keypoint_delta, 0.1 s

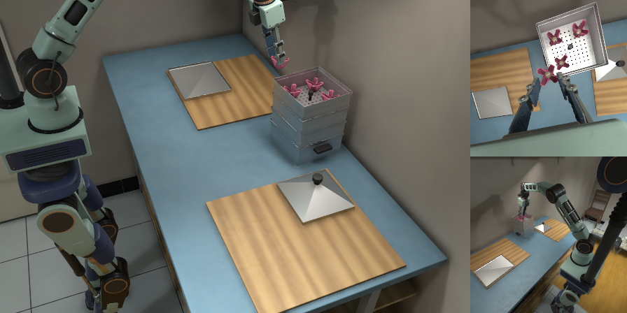R 126 656 1246, 23 97 11, 43 0 -90, 43. Base. Camera 1822, 0 65 76, 100 0 0

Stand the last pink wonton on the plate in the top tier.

R533500456503500496501500504 B500500500
